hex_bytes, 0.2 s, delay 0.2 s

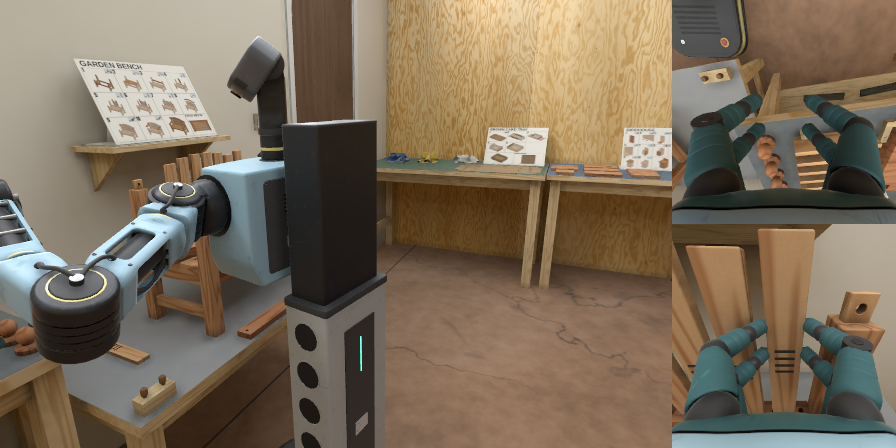R -379 252 1641, -88 0 48, 47 -3 88, 33, tips 18 -23 130, 19 26 131, -19 26 131, -19 -24 131. L -548 353 641, 0 100 0, -61 0 -79, 43, tips 18 30 131, 19 -30 131, -19 -30 131, -19 30 131. Base. Camera 648, -1 27 96, 100 3 0

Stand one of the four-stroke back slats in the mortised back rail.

7C37FE7FE800800800D4F8008008008008008008008008008008008008008008008008008009BE800800800800800800800800800800800800800800800
